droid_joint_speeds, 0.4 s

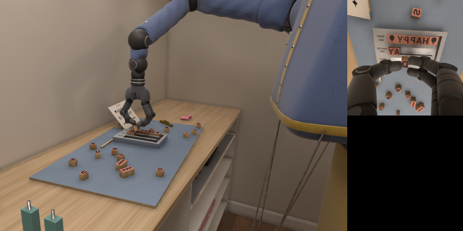R joints 105 33 -125 111 -60 2 -10, 700 -169 88, 0 1 -100, -100 9 0, 10, tips 0 -18 159, 15 15 160, -15 15 160. Torso joints 802. Base. Camera 329 868 455, 19 -94 -28, -98 -21 5

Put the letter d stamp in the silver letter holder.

[-0.02, 0.05, -0.05, -0.02, 0.04, -0.02, -0.08, 1.00, 0.000, 0.000, 0.000, 0.000, 0.000, 0.000, 0.000, 0.000, 0.000, -0.001, 0.000, 0.000, 0.000]
